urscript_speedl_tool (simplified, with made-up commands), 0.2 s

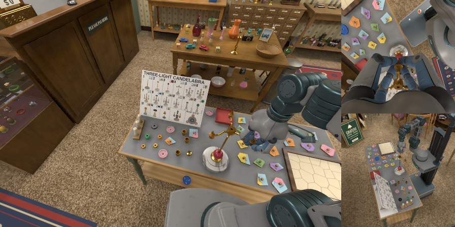R 307 487 269, 0 100 0, -100 0 -1, 14, tips 0 -15 157, 17 0 157, 0 18 157, -17 0 158. Base. Head 8 50. Camera 789, 0 77 64, 100 0 0

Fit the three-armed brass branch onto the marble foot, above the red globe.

speedl(in_tool([0.004, 0.012, 0.073, 0.00, 0.00, 0.00]), a=5)
rq_move(255)
set_thumb([-0.005, -0.005, 0.005])
set_index([0.000, 0.000, 0.000])
set_middle([0.000, 0.000, -0.005])
set_ring([0.000, 0.000, 0.000])
set_base([0.000, 0.000, 0.00])
set_head([0.00, 0.00])
